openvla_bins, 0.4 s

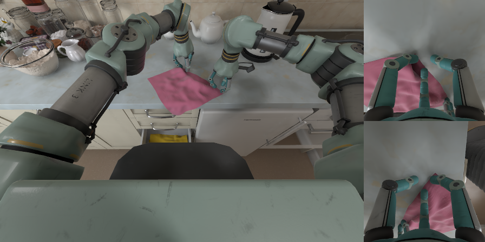R 178 -161 620, 3 48 88, -69 64 -33, 29, tips 0 -23 147, 19 11 146, -20 11 146. L 19 -284 688, 12 38 92, 66 -73 21, 30, tips 0 23 147, 20 -12 147, -20 -11 147. Base. Head 0 60. Camera 1385, 0 -50 -87

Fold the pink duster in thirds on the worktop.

128 130 131 128 128 128 53 128 128 128 128 128 128 128 128 128 128 129 130 128 128 128 54 128 128 128 128 128 128 128 128 128 128 128 128 128 128
